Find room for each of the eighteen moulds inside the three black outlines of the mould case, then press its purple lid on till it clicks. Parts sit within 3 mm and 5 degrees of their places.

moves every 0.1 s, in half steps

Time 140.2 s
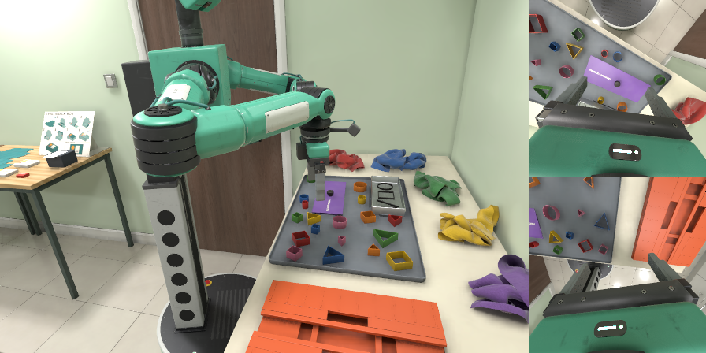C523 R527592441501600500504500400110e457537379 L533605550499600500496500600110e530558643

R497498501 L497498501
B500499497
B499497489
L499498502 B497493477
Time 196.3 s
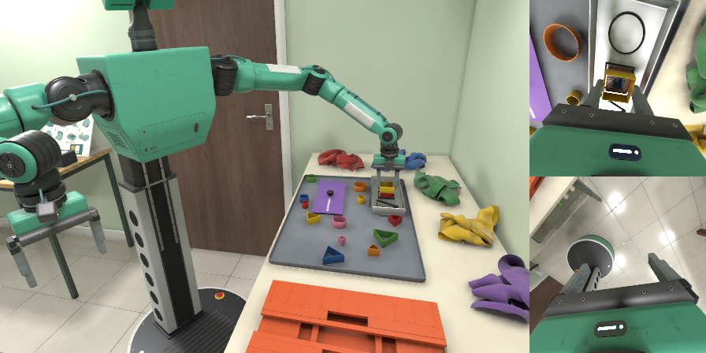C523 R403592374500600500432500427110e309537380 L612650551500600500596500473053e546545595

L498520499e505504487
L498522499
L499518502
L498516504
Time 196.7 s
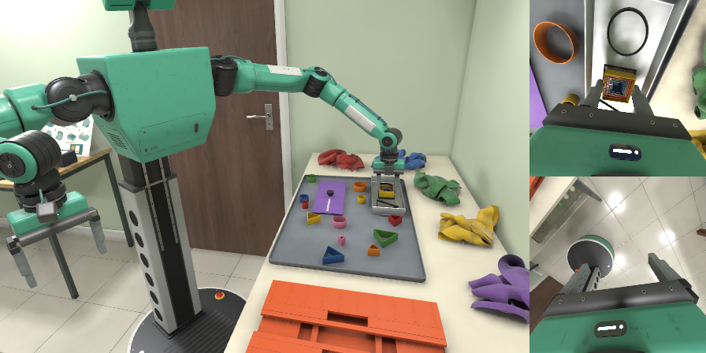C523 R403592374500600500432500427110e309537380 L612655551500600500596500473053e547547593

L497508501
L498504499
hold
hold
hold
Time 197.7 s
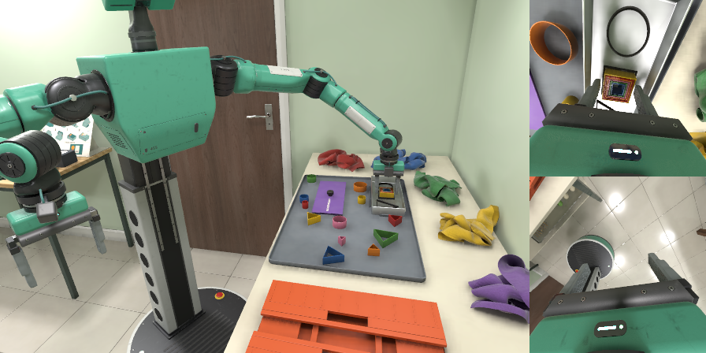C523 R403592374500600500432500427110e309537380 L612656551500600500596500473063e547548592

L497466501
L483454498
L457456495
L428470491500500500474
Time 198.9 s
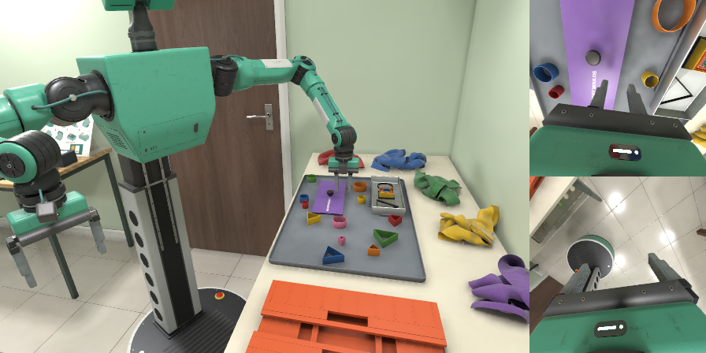C523 R403592374500600500432500427110e310537380 L564647543500600500596500473037e535537613

L389500483
L390500484
L397500485
L409506487
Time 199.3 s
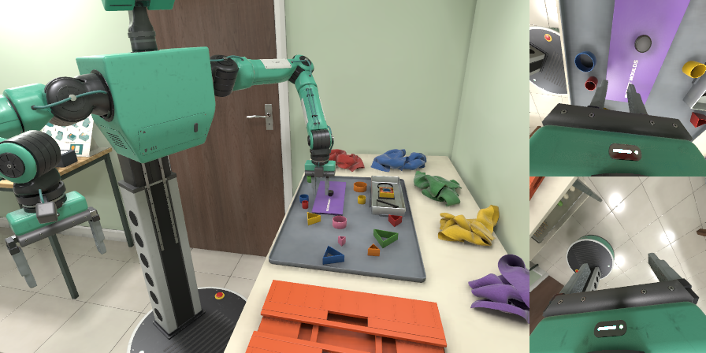C523 R403592374500600500432500427110e310537380 L542647540500600500596499473037e534537614

L426512490
L446514494
L463512496
L479508498e508506489
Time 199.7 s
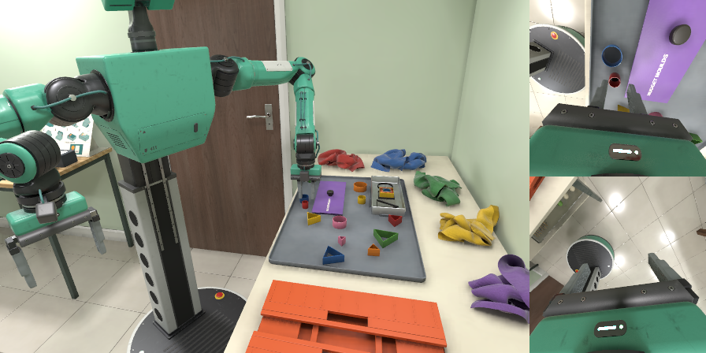C523 R403592374500600500432500427110e310537380 L530650538500600500596500473037e535539613

Le507500490
L497500501500498500500
hold
hold
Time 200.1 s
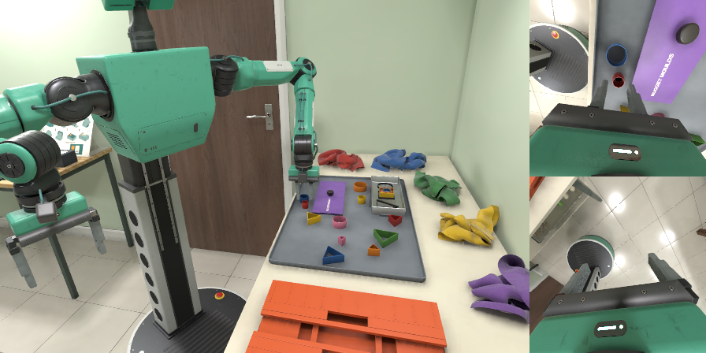C523 R403592374500600500432500427110e310537380 L529650538500600500596500473037e536539612

hold
hold
hold
L501500503
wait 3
L501516503
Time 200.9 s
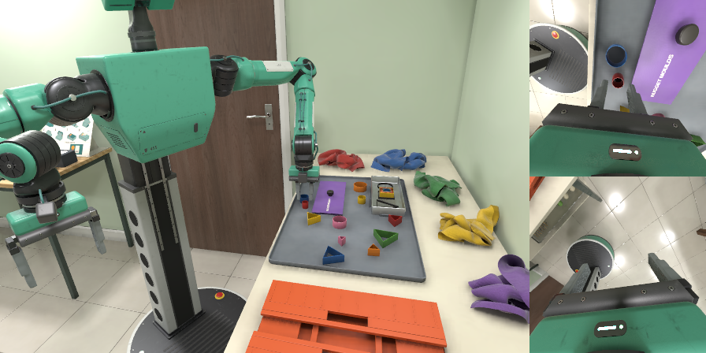C523 R403592374500600500432500427110e310537380 L529651538500600500596500473037e536539612

L501532503
L501532503
L499518502
L499506502
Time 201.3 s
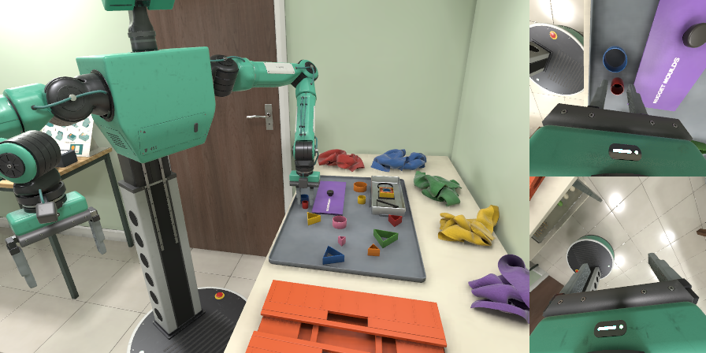C523 R403592374500600500432500427110e310537380 L529656538500600500596500473037e537541609

hold
hold
L499500502500500500485
hold
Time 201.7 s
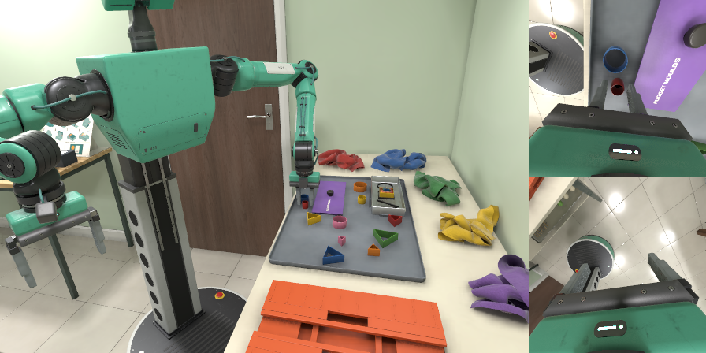C523 R403592374500600500432500427110e310537380 L529657538500600500596500473029e537542609

hold
hold
L497482501
L497452501
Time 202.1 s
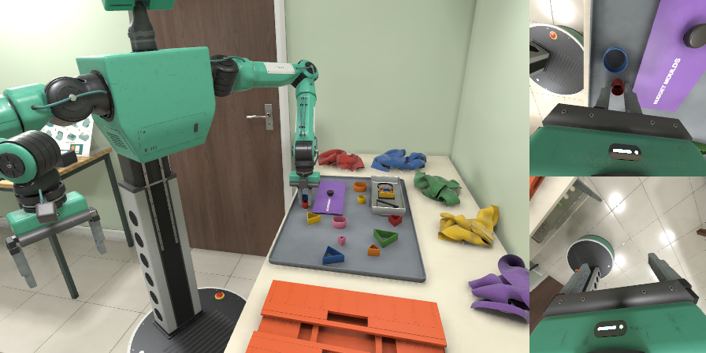C523 R403592374500600500432500427110e310537380 L529656538500600500596500473024e537541610

L511434506
L529438513
L557458521
L583480531
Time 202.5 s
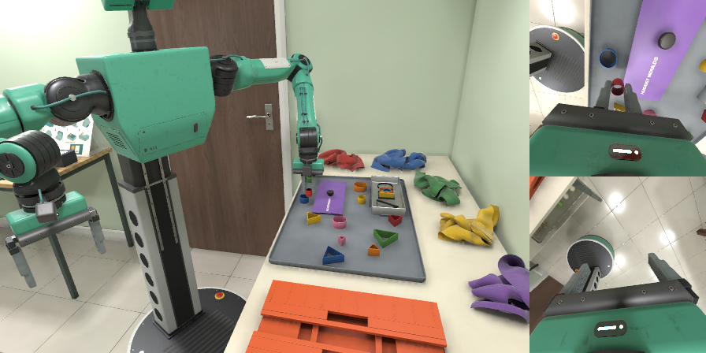C523 R403592374501600500432500427110e310537380 L536644541500600500596500473024e532535616

L599494535
L603498540
L603500540
L603498540
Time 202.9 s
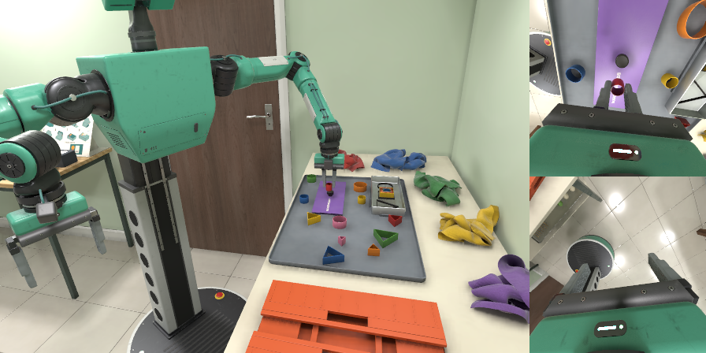C523 R403592374501600500432500427110e310537380 L557643548499600500596501473024e530533618

L604498538
L604498538
L604498538
L603498540
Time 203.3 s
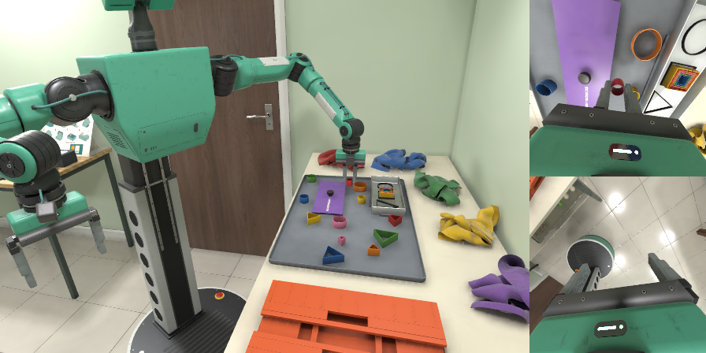C523 R403592374501600500432500427110e310537380 L579643556499600500596501473024e532534616

L602498539
L602498539
L601498536e529516463
L594500537e532514458
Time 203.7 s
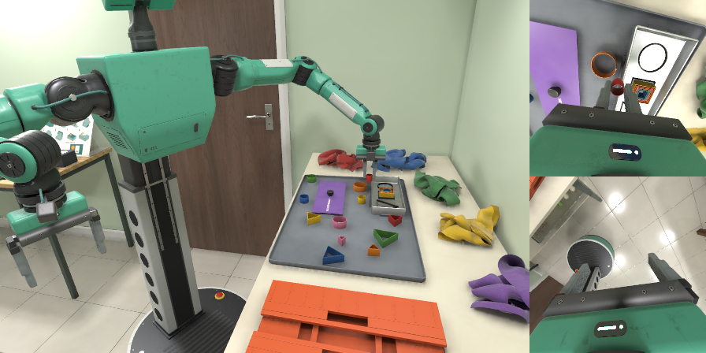C523 R403592374500600500432500427110e310537380 L601644564499600500596501473024e537538610

L583504531
L567510527
L549512519
L532512513
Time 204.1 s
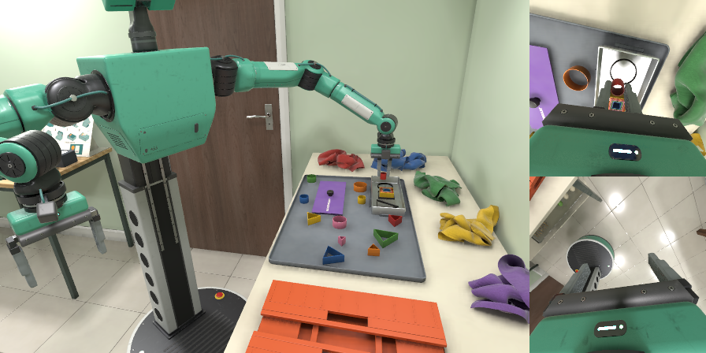C523 R403592374500600500432500427110e310537380 L616645570499600500596501473024e543541602

L517508507
hold
hold
L497498501
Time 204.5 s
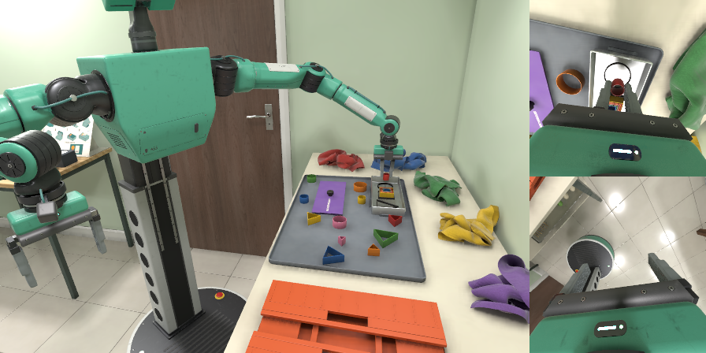C523 R403592374500600500432500427110e309537380 L618647571499600500596501473024e544543600

hold
L499506502
L499516502
L499528502
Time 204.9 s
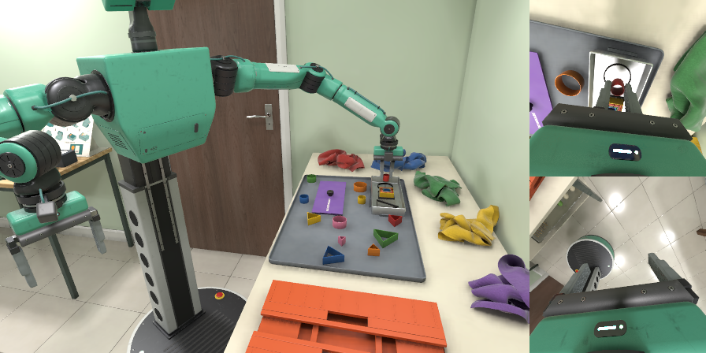C523 R403592374500600500432500427110e310537380 L618649571499600500596501473024e544544599

L496536503
L497534501
L498522499
hold
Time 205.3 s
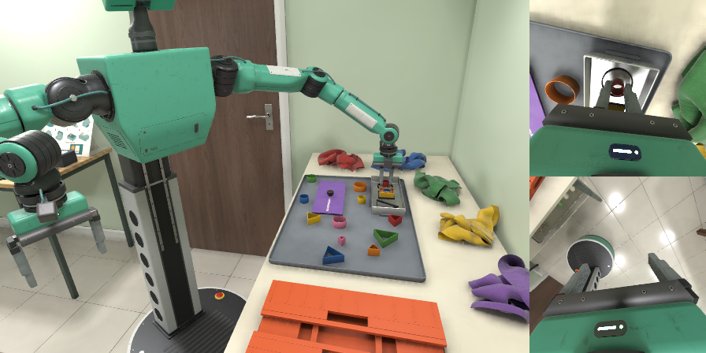C523 R403592374500600500432500427110e310537380 L618656571499600500596501473024e545547596

L497500501
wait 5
L497496501
hold
hold
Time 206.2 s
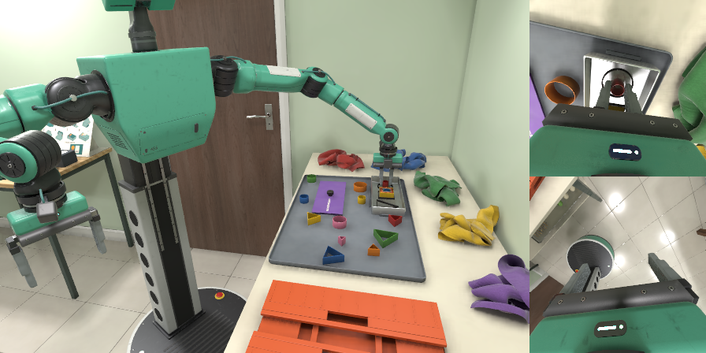C523 R403592374500600500432500427110e310537380 L618656571499600500596501473024e545547596

hold
L497498501500500500510
hold
hold
hold
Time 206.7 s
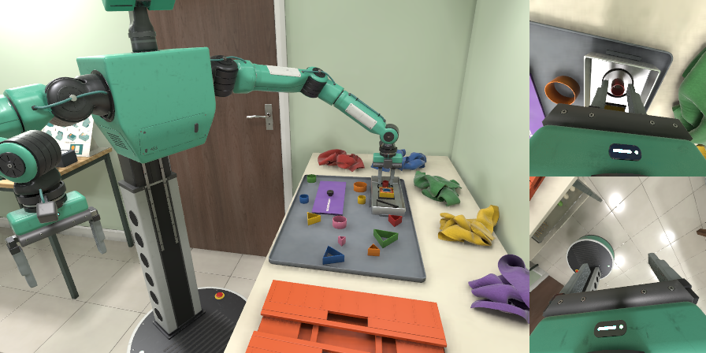C523 R403592374500600500432500427110e310537380 L618656571499600500596501473034e545547596

L498486499
L497466501
L486454492
L469458477
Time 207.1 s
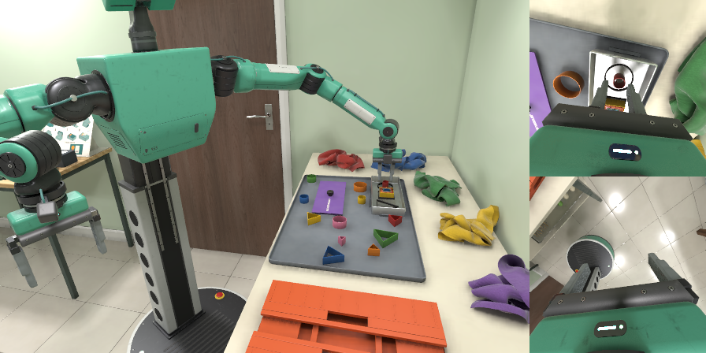C523 R403592374500600500432500427110e310537380 L616649570500600500596500473034e544544599

L449472456500502500505
L434486442
L426494435500500500500
L422498433e494486511
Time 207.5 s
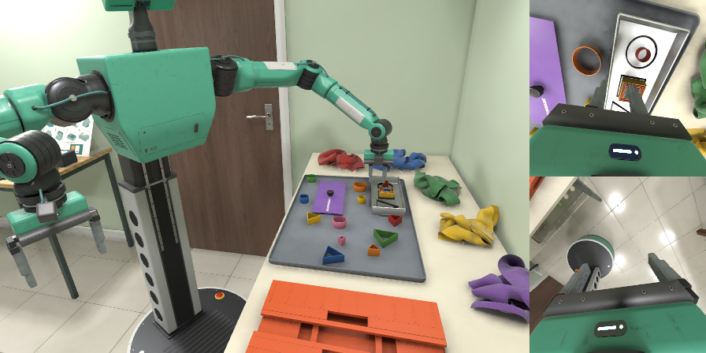C523 R403592374500600500432500427110e310537380 L603647558500600500596500473039e541541604

L426500435
L429500437
L438506446
L449510456
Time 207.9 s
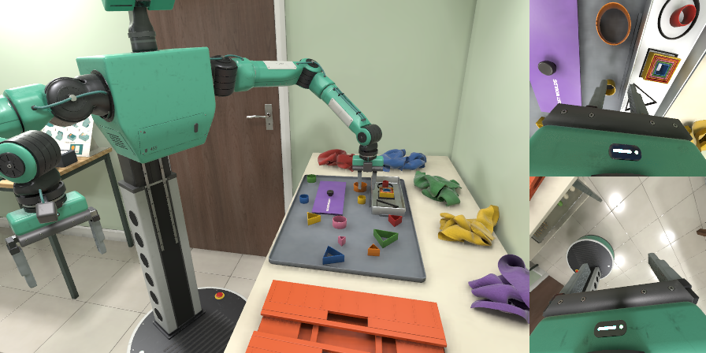C523 R403592374500600500432500427110e310537380 L590648545500600500596500473039e541540605

L462512468
L475512480
L485508490
L493504496
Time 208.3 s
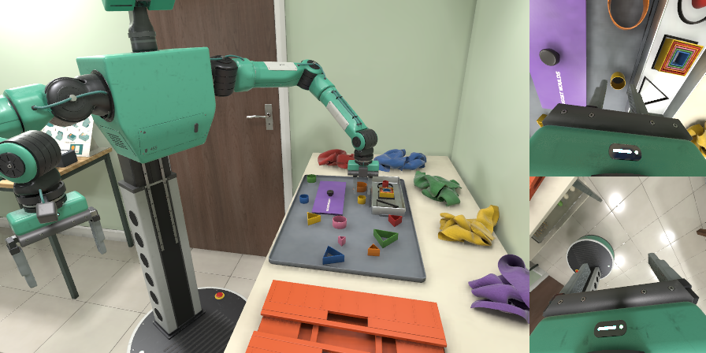C523 R403592374500600500432500427110e310537380 L585650541500600500596500473039e542541604

hold
L497498501
hold
L499508502
L499524502
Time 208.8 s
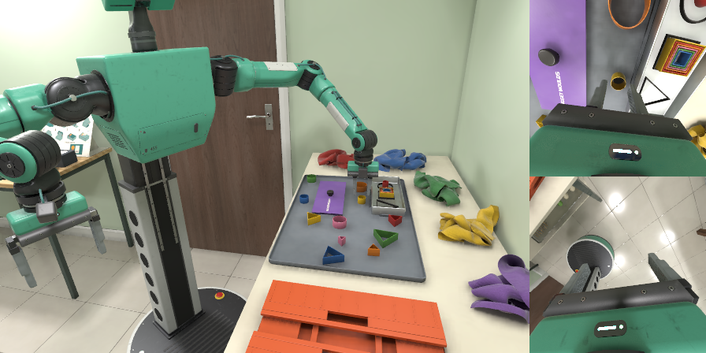C523 R403592374500600500432500427110e310537380 L585652541500600500596500473039e542541603

L500532500
L500524500
L499514502
hold
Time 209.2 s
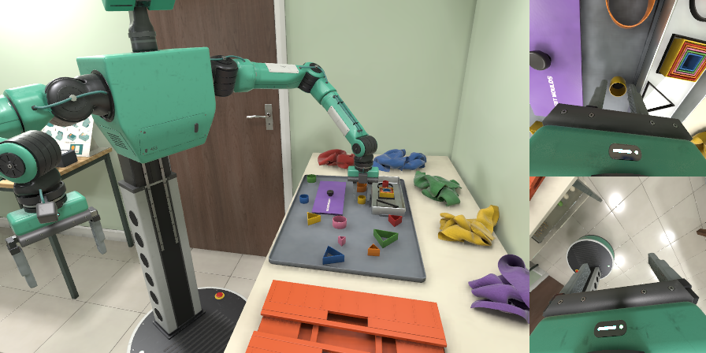C523 R403592374500600500432500427110e310537380 L585657541500600500596500473039e543543601

hold
L497496501500500500489
hold
hold
hold
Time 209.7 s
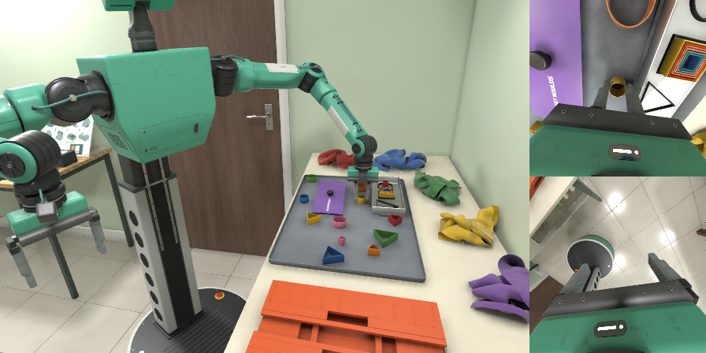C523 R403592374500600500432500427110e310537380 L585657541500600500596500473030e543543601

L500494500
L500468500
L501440503
L510432515
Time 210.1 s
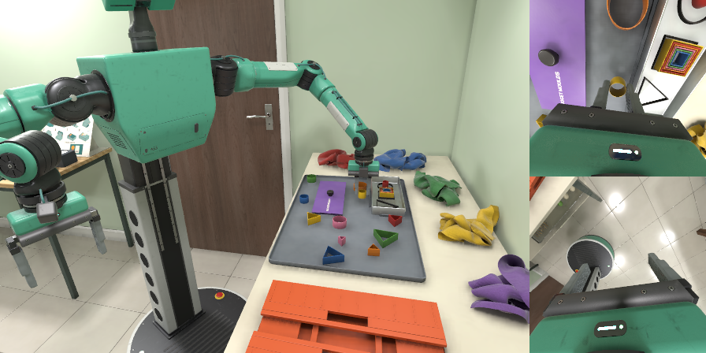C523 R403592374500600500432500427110e310537380 L586649542500600500596500473031e542541604

L526444528
L550468547
L569488562
L576498570e507496492
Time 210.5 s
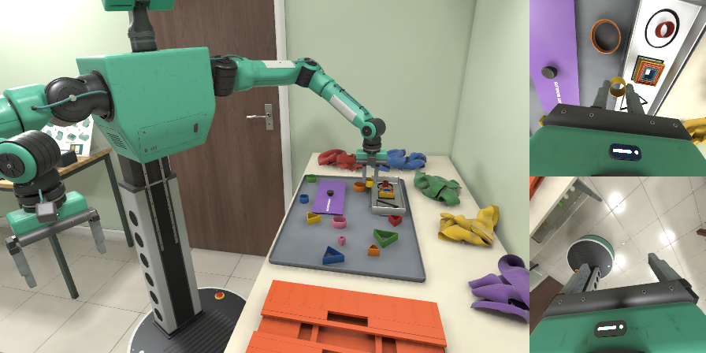C523 R403592374500600500432500427110e310537380 L597643552499600500596501473031e540539607

L576498570
L571498566
L563504564
L554508552
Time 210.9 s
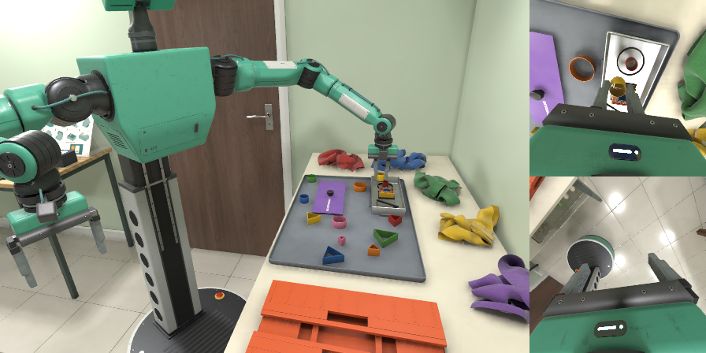C523 R403592374500600500432500427110e310537380 L612644566499600500596501473031e542539604

L542512541
L529512527
L518508517499500497500
L509504509
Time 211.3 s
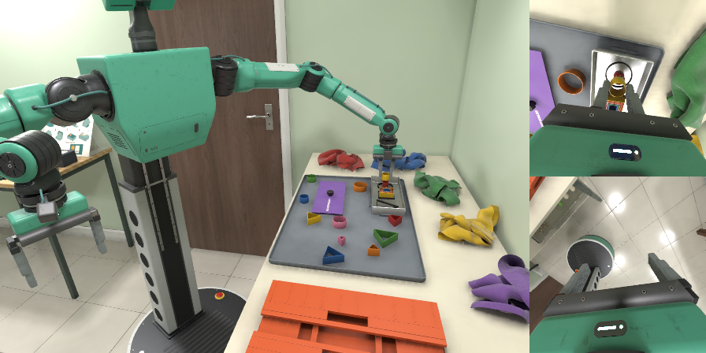C523 R403592374500600500432500427110e310537380 L618647571500600500596500473031e543542600

hold
hold
hold
L498500499
L498504499
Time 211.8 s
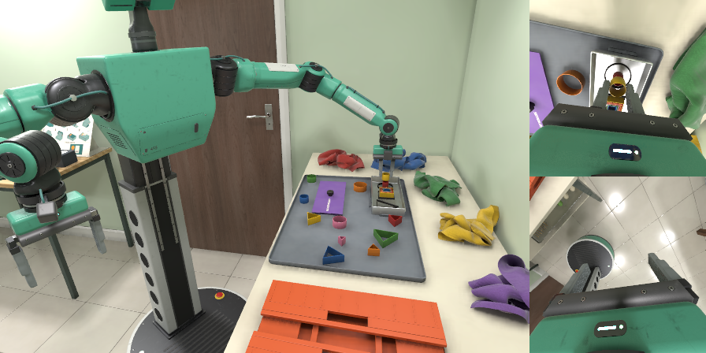C523 R403592374500600500432500427110e310537380 L618647571500600500596500473031e544543600

L498508499
L499510502
L497512501
L497514501
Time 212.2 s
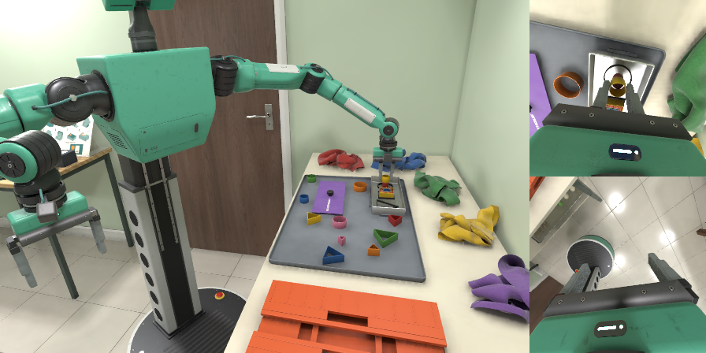C523 R403592374500600500432500427110e310537380 L618650571500600500596500473031e544544599

L498518499
L500522500
L497520501
L497516501
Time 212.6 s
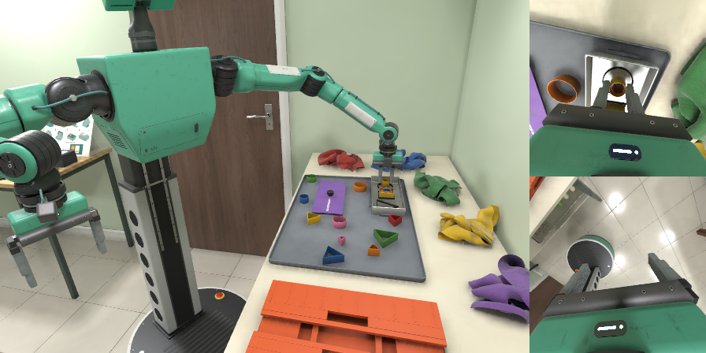C523 R403592374500600500432500427110e310537380 L618654571500600500596500473031e545546597

L497508501
L497504501
hold
hold
hold
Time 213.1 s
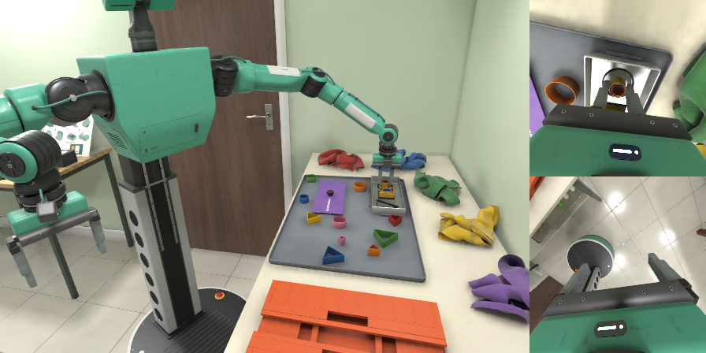C523 R403592374500600500432500427110e310537380 L618656571500600500596500473031e545547596

L500498500500500500510
hold
hold
hold
L497486501
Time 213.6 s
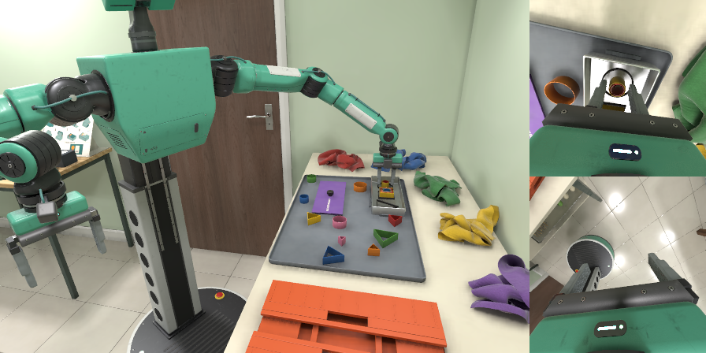C523 R403592374500600500432500427110e310537380 L618656571500600500596500473041e545547596

L497466501
L483454498
L456458492
L431472485500500500504
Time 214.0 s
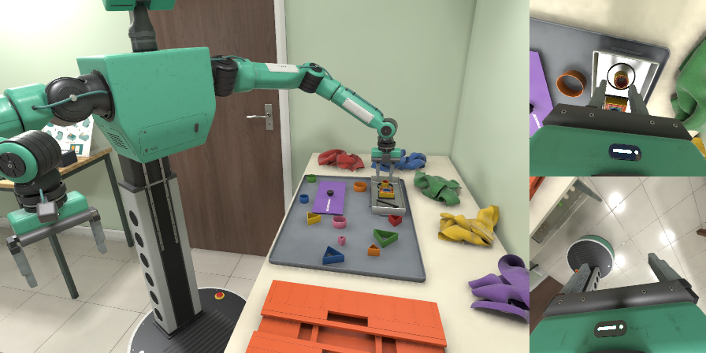C523 R403592374500600500432500427110e310537380 L614649570500600500596500473041e542542602

L410486481
L399494477
L392498476
L393500474
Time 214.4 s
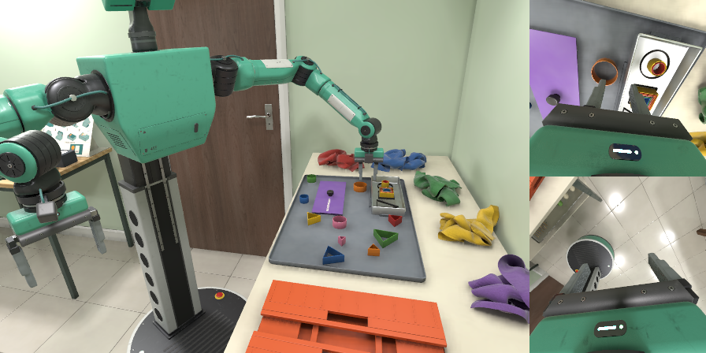C523 R403592374500600500432500427110e310537380 L595647566501600500596499473045e535537613

L394500477
L396498478
L394498477
L394500477
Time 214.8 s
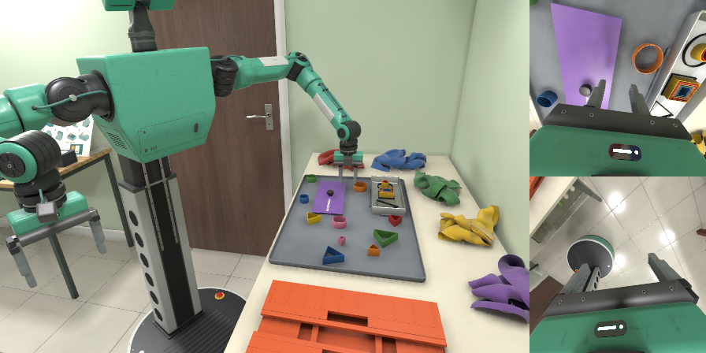C523 R403592374500600500432500427110e310537380 L573647561501600500596499473045e530533619

L395500475
L396498478
L395498475
L398500479
